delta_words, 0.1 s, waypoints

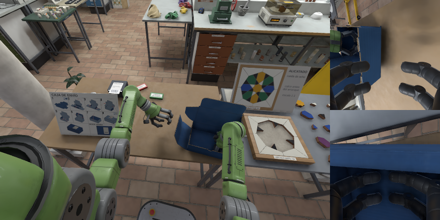R 316 792 365, 7 98 20, -25 21 -94, 10, tips 18 -13 131, 18 13 131, -18 13 130, -18 -13 130. L 11 680 444, 68 71 -19, -68 71 20, 44, tips 19 30 131, 18 -30 131, -18 -30 131, -18 30 130. Base. Camera 796, 0 79 62, 100 0 0

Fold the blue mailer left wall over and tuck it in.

R left 1 down 11 near 4 tipnear 1 tipright 1 open 1t500500500i500501500m500513507r500500500 L right 15 down 40 near 3 tipaway 0 open 1t500500500i500501500m500500500r500500501 B500500500
